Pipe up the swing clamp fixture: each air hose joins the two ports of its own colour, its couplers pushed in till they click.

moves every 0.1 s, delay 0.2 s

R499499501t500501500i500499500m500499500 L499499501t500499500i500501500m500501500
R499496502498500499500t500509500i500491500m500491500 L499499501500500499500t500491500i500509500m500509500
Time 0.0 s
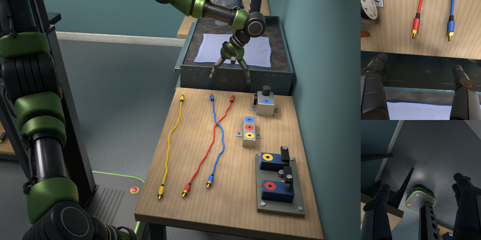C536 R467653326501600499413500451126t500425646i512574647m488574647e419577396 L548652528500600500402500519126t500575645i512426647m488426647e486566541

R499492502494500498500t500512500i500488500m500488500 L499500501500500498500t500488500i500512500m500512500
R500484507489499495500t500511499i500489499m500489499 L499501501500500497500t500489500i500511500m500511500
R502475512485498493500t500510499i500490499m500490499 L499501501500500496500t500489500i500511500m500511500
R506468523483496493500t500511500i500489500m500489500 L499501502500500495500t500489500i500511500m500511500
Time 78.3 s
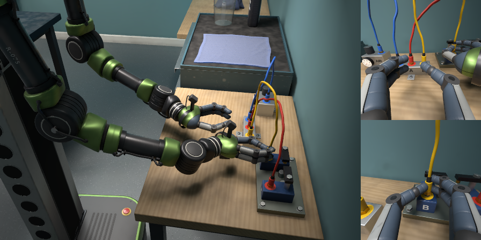C536 R559649420600506495496485401003t500505638i512527648m488526647e425608407 L534648451599508486486513402023t500508645i512467646m488468647e413611517

R498520499
R498522499
R498524499
R503502499500500501500
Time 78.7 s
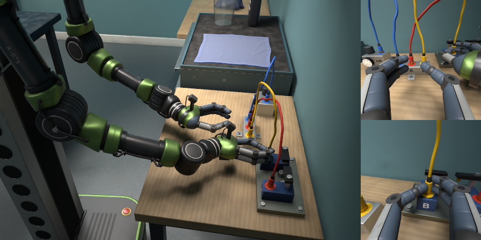C536 R559651420600505494495485401003t500506638i512527648m488526648e426608407 L533648451599508486486513402023t500508645i512467646m488468647e413611517

hold
R503502499501500501500
hold
hold
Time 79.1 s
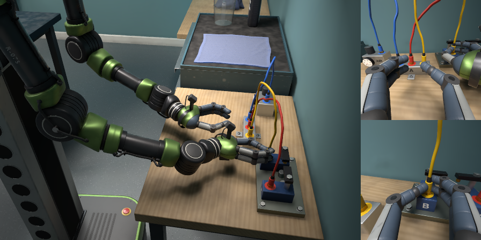C536 R559651420600505494495483402003t500506638i512527648m488526648e425608407 L533649451599508486486513402023t500508645i512467646m488468647e413611517

hold
R501501499
R500499499
R500498499
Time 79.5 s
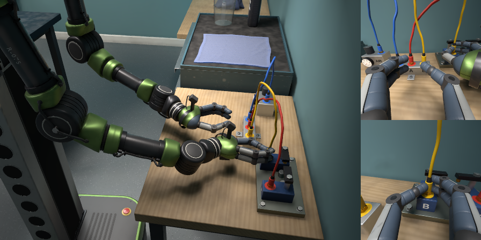C536 R559651420600505494495484401003t500506638i512527648m488526648e425608407 L534648450599508486486513402023t500508645i512467646m488468647e413611517

hold
hold
hold
hold
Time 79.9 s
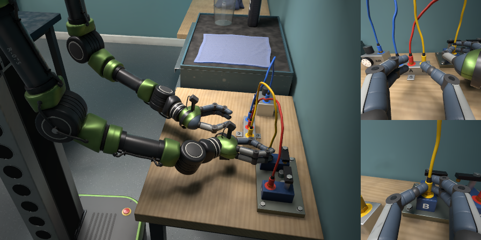C536 R559650420600506494495485401003t500506638i512527648m488526648e424609407 L534649450599508486486513402023t500508645i512467646m488468647e413611517

Rt500506497i500488496m500488496
Rt500479510i500519499m500519499
Rt500467513i500522499m500522499
Rt500461512i500523499m500524499
Rt500492502i500506499m500506499
Rt500513496i500494500m500494500
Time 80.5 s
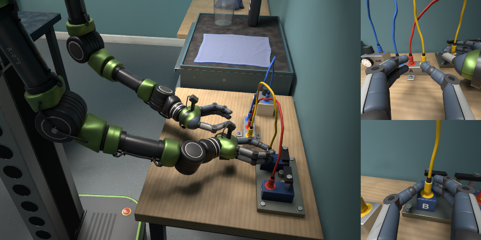C536 R559650420600505494495485401032t500489646i512539647m488538647e424609407 L534649450599508486485513402023t500508645i512467646m488468647e413611517

R498499501t500520494i500490500m500490500
Rt500514495
hold
Ri500498500
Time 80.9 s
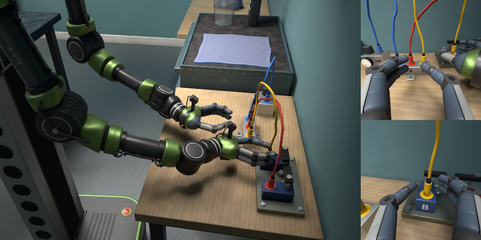C536 R560650420600505494495485401038t500487647i512542647m488541647e424609407 L534649450599508486485513402023t500508645i512467646m488468647e413611517

hold
Rt500501500
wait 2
R489497500500499499500t500473502i500494500m500493500 Lt500522500i500504500m500504500
R479494500t500465502i500502500m500502500 Lt500530500i500496500m500495500
R464490498500498498500t500463501i500511500m500511500 Lt500534500i500487500m500487500
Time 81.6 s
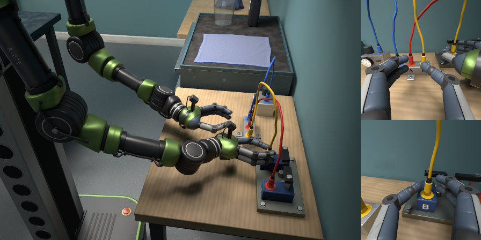C536 R559650420600505494495485401027t500494644i512538647m488538647e424609407 L534649450599508486486513402023t500508645i512467646m488468647e413611517

R454486496500498499500t500478499 Lt500524500i500484500m500484500
R447484491501498499500
R446482487500498500500
R451482483500500500500
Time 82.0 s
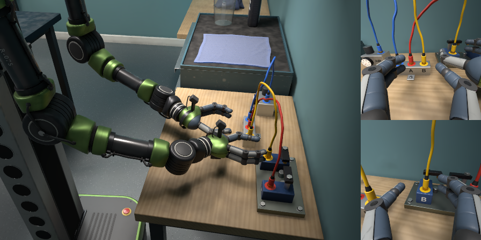C536 R550648419600504496497485401072t500455646i512545647m488545647e414610407 L534649450599508486485513402068t500543646i512458647m488458647e413611517

R458482481500501501500
R469485481500503500500
R478488484500503500500
R487493489
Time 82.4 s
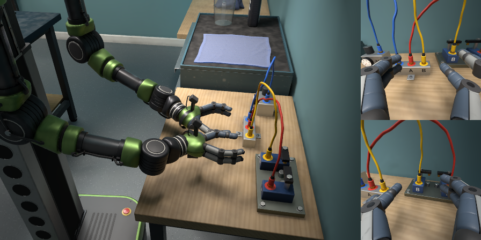C536 R534642415600505497498485401079t500451646i512547647m488548647e396610408 L534649450599508486485513402079t500548646i512453646m488453647e413611517

hold
hold
hold
hold
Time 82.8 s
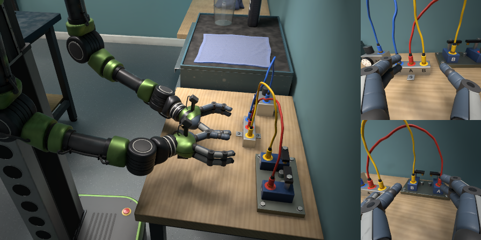C536 R528639410600505494495485401079t500451646i512548647m488548647e389610410 L534649450599508486485513402079t500548646i512453646m488453647e413611517

hold
hold
hold
hold
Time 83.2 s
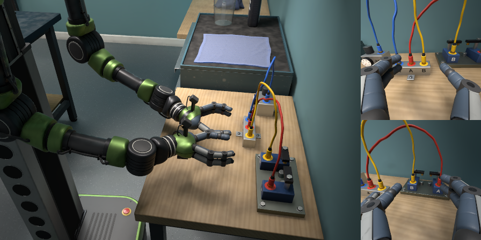C536 R528639410600505494495485401079t500451646i512548647m488548647e389610410 L534649450599508486486513402079t500548646i512453646m488453647e413611517

hold
hold
hold
hold
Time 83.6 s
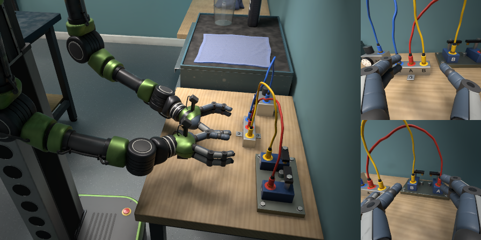C536 R528639410600505494495485401079t500451646i512548647m488548647e389610410 L534649450599508486485513402079t500548646i512453646m488453647e413611517

done
